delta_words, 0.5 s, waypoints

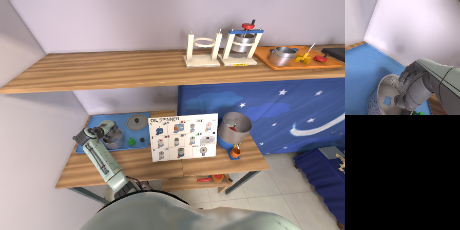R -418 725 503, 1 98 17, 8 -17 98, 42, tips 20 26 149, 31 87 150, 8 87 150, -13 48 80. Base. Head -30 47. Camera 1628, 0 73 68, 100 0 0

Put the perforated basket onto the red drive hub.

R down 50 open 1t500500500m500500500r500500499
